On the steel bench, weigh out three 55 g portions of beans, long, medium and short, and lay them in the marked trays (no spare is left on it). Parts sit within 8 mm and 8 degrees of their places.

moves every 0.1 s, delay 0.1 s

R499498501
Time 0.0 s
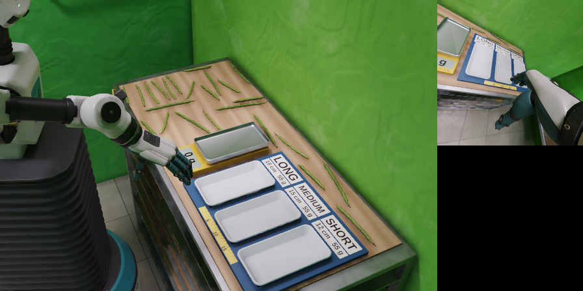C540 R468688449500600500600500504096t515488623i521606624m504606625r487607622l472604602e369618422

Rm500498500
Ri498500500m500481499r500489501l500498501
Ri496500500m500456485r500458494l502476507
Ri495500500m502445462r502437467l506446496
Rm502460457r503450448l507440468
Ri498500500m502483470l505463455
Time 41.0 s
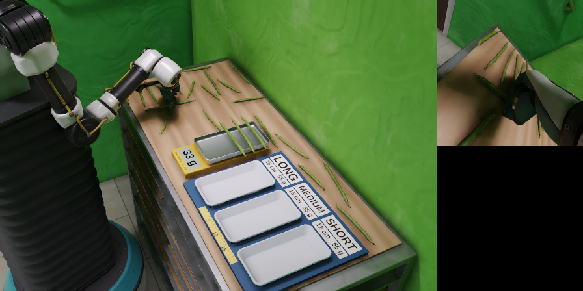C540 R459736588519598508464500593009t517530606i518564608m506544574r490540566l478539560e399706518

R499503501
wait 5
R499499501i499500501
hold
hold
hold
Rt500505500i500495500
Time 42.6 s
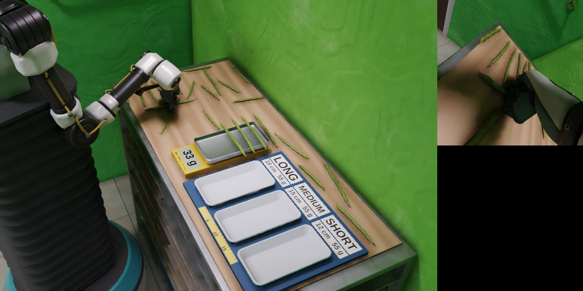C540 R459739588519598508464500593000t517535606i519557608m506544574r490540566l478539560e398706518

Rt501499500i500499500
Rt501503499i501498498m500500498r500500498l500500498
R500496500m500500497r500500497l501500497
R499490500t500503499i500498499m500500497r500500497
R499483501i500497499m500500497r500500497l501501497
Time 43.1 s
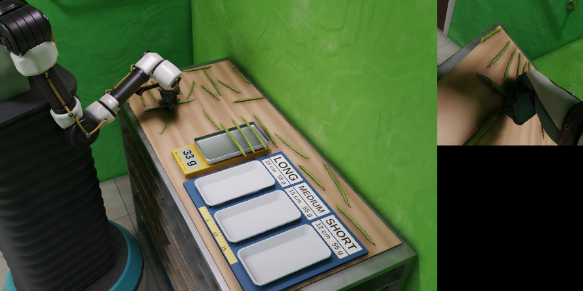C540 R459737588519598508464500593000t518535606i519555607m506544571r490540563l479539557e399706518

R499479501m500500497r500500497
R499482501i500498499m500500497r500501498
R499491500l500500499
hold
hold
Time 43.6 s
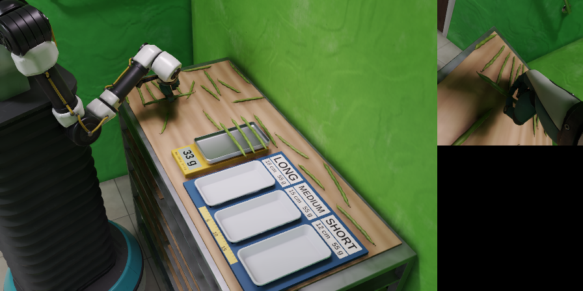C540 R459731588519598508464500593000t518535606i519555608m506544568r490541560l479540555e400706519

hold
R509494487501509500500
R520488471502520501500
R528485458504527501500
R532483452505531500500
R533482450505534500500
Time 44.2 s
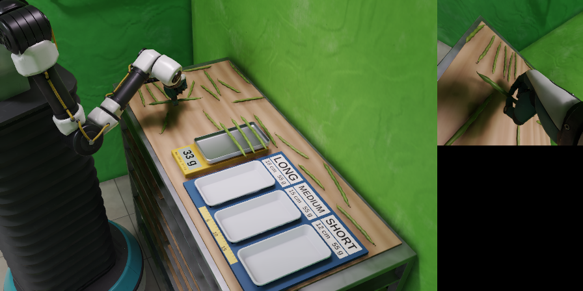C540 R467727577520598506488497599000t518535606i519555608m506544568r490541560l479540554e405706503

R534481451505534499500
R533481453505534498500
R533481453505534498500
R533483454504533498500t500503499i501497499
R532484456503531497500
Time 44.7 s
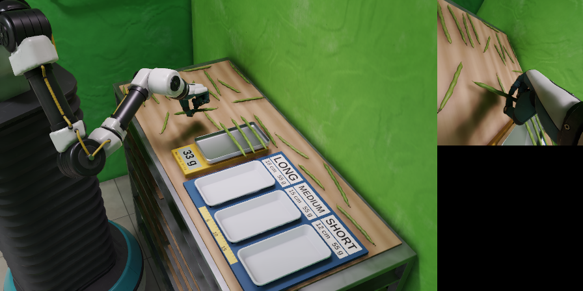C540 R487717547524597501554486583000t518535606i519555608m506544568r490541560l479540554e418686461

R532486456503532496500m500500499r500501499
R531489456503532496500i500496498l500501499
R527501463502527497500
R520515473501520497500
R510523486500511498500
